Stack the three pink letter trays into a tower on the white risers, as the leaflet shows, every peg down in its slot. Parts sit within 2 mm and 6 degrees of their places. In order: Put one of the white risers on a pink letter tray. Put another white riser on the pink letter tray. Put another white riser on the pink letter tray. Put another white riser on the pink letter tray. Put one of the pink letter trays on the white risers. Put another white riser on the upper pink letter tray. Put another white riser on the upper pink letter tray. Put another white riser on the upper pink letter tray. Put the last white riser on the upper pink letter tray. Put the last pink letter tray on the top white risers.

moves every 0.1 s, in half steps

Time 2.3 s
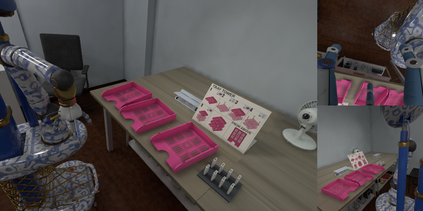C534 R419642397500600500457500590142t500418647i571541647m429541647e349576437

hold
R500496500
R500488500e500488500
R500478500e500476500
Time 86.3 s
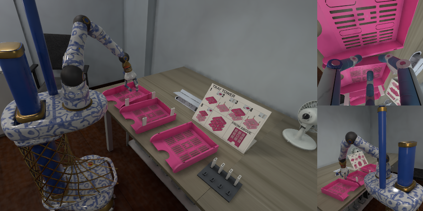C534 R470671555532595498594469513046t500469646i527515647m474515646e391560534

R439512576503548492500
R438512574503548492500e419588530
R435512573502548490500
R433512574501546491500
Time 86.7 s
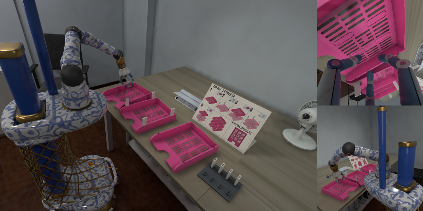C534 R456673573535592486589462475046t500469646i527515647m474515646e374578540

R435512571501546491500
R435512567499546492500
R437514561500544494500
R447514555500538496500
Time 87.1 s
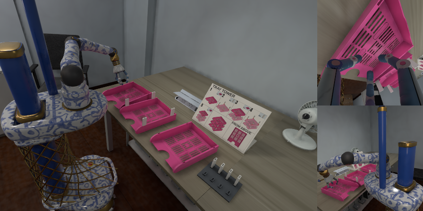C534 R444675586535590475576457451046t500469646i527515647m474515646e371593544

R458516544498530496500
R474520526499520498500
R488524514500510500500
R497516503
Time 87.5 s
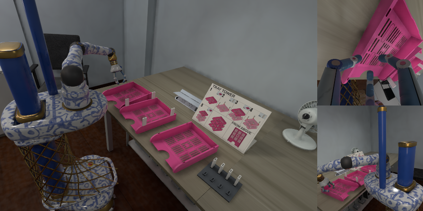C534 R436680594532589467563454438046t500469646i527515647m474515646e376601546

hold
R500500500
hold
hold
hold
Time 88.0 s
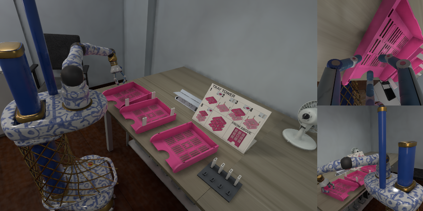C534 R435681594532589468563455437046t500469646i527515647m474515646e376602547

R503504503502502499500
R506510504
R508510503501500497500
R504510500501500497500
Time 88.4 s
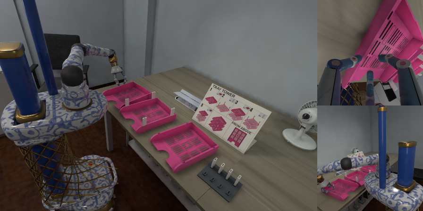C534 R437682595533589468562454437046t500469646i527515647m474515646e377603547

R502528499
R502548499e506534504
R500552500e505536502
R500546500e507530501
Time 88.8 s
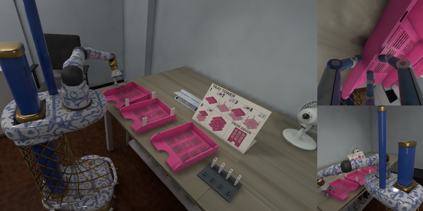C534 R437690595533589468562454436046t500469646i527515647m474515646e378609547

R500534500e504524500
R500520500
R499510498
hold
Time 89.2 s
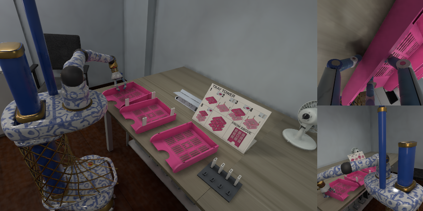C534 R437696595533589468562454436046t500469646i527515647m474515646e379612547

hold
Rt500502500i497499500m502499500
Rt500505500i495497500m504498500
hold
Rt500505500i495497500m504498500
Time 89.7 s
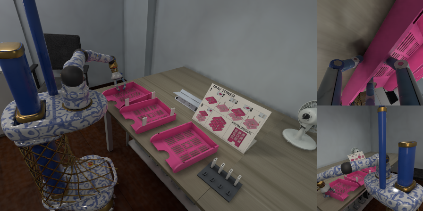C534 R437696595533589469562454436037t500474646i523513647m477513646e379612547

Rt500505500i495497500m504498500
Rt500505500i495497500m504498500
Rt500505500i495497500m504498500
Rt500499500i495497500m504498500
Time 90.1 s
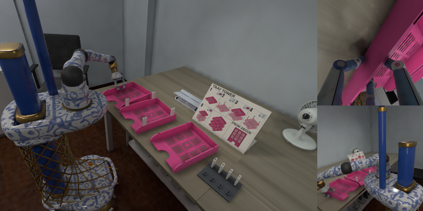C534 R437696595533589469562454436027t500478647i518510647m481511646e379612547

Rt500498500i495497500m504498500
Ri495497500m504497500
Ri495497500m504497500
Ri495497499m504497500
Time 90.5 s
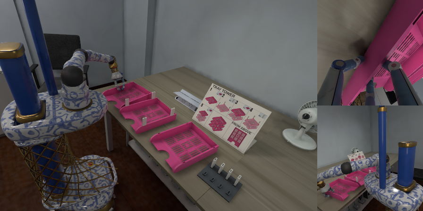C534 R437696595533589469562454436020t500476647i512507647m486508647e379612547

Ri494497499m504498500
Ri495497499m504498500
Ri495497500m505498500
Ri495496500m505497500
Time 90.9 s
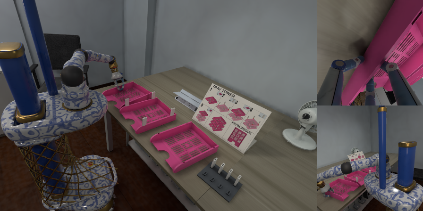C534 R437695595533589469562454436014t500476647i507505647m490506647e379612547

Rm505497500
Rm505497500
Rt500506498i492494495m507496496
Rt500507498i491494494m507495495
Rt500508498i490494494m508495495
R500500500
hold
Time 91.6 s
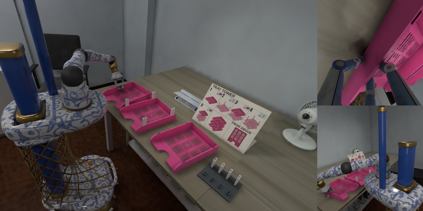C534 R437696595533589469562455436009t500477647i505504647m493504647e379612547

hold
R500496500
R500488500
R499474503
R499462507
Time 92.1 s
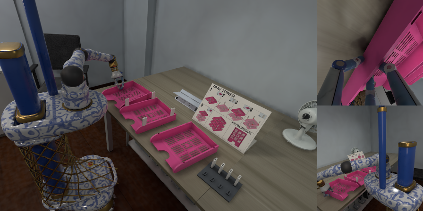C534 R437692595533589469562455436010t500476647i505504647m493504647e378610547

R499450509
R499440507
R499442507
R498452505
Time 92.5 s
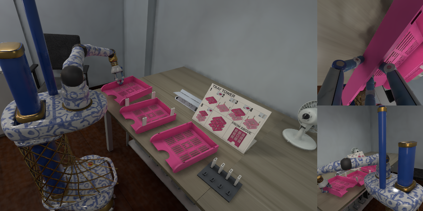C534 R436681597533589469562455436010t500476647i505503647m493504647e378604547

R499470503
R500482500
hold
hold
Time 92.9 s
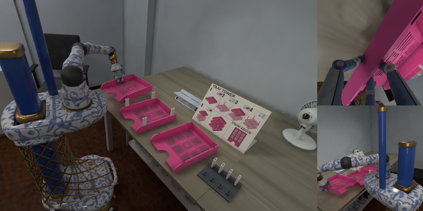C534 R436678597533589469562455436010t500476647i505503647m493504647e378602547

hold
R500472500
R500444500
R499426498
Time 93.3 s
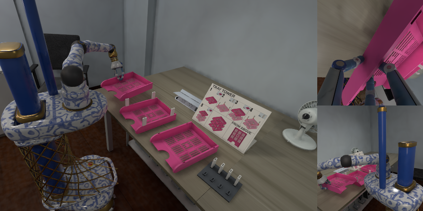C534 R436671597533589469563455436010t500476647i505503647m493504647e378599547

R503426497e496470495
R512434486497502497500
R521448474497504497500
R539460453497506499500
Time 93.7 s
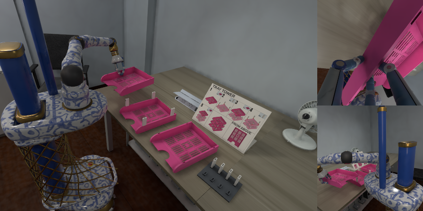C534 R439658593532589468561455435010t500476647i505503647m493504647e376591545

R555472435497506499500
R568482424497508499500
R572490418497508497500
R574496414497508497500e510482498
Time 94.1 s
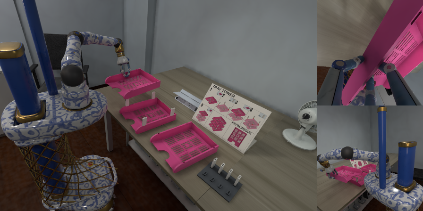C534 R453655577530589466558454432010t500476647i505503647m493504647e376583543

R574498412497510499500e515486500
R574498412497510499500e522486501
R574498414497508497500e529488503
R574498414497508497500e534490503
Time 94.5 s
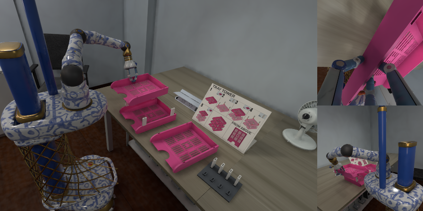C534 R467656560528589464554454429010t500476647i505503647m493504647e381579543

R571500416497508499500e541492504
R565500423497508499500e541494504
R558502432497506499500e538498503
R546504446497504497500
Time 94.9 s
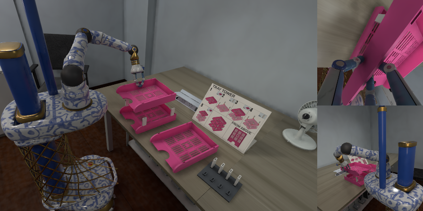C534 R481656542525589462550454426010t500476647i505503647m493504647e390577543

R535506459497504497500
R520512476
R511516489
R503510497
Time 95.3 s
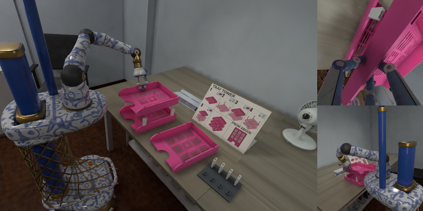C534 R485659538525588460549453426010t500476647i505503647m493504647e394578544

R499502498
hold
hold
hold
R500504500
